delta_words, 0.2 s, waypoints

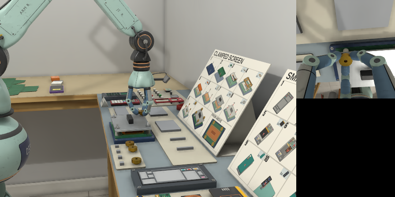R -26 350 1260, -1 100 0, -40 -1 -92, 20, tips 0 -18 146, 16 9 147, -16 8 147. Base. Camera 410, 0 24 97, 100 1 0

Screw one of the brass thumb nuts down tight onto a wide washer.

R near 1 cw 31 close 15t500513494i483490490m517491491 B500500500
